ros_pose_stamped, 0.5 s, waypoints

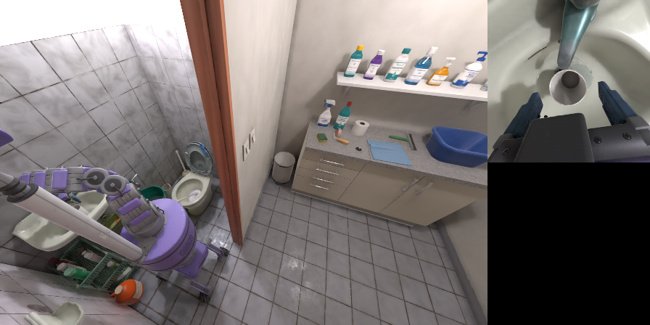R 658 78 857, 20 -7 -98, -33 -95 0, 94. Base. Camera -596 153 1785, 26 -64 -73, -94 -35 -3
pose: {position: {x: 0.6583, y: 0.0777, z: 0.8575}, orientation: {x: 0.980, y: -0.165, z: 0.107, w: 0.019}}
gripper: {position: 0.0940}
base: {forward: 0.0000, left: 0.0000, turn_left: 0.000}

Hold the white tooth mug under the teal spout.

pose: {position: {x: 0.6553, y: 0.0781, z: 0.8488}, orientation: {x: 0.979, y: -0.178, z: 0.102, w: 0.022}}
